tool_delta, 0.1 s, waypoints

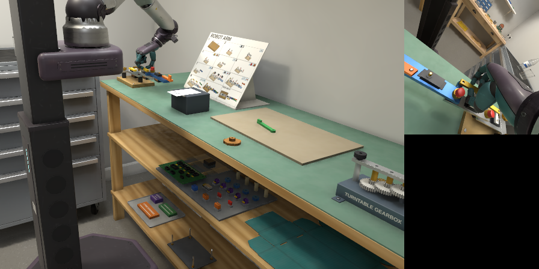R -259 352 1737, -15 99 0, -81 -13 -57, 2, tips 18 34 106, 19 58 108, 7 45 63, -10 43 56, -22 42 51. Base. Camera 1301, 1 36 93, 100 -4 0

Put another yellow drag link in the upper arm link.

R499499509500509501498t501505497i501496497m500500500r500500500l501499501 B500500500
